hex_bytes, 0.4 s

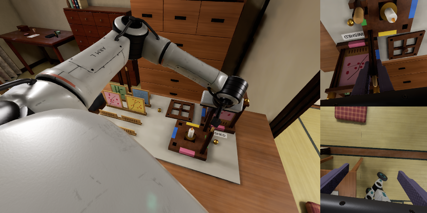R 632 123 -267, 0 100 0, -38 0 -92, 128. L 237 433 415, 18 83 52, -95 0 33, 17. Base. Head 46 45. Camera 624, 0 70 71, 100 0 0

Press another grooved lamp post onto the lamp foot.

8008008008008008000008698028C2800800800FF6800800800800800
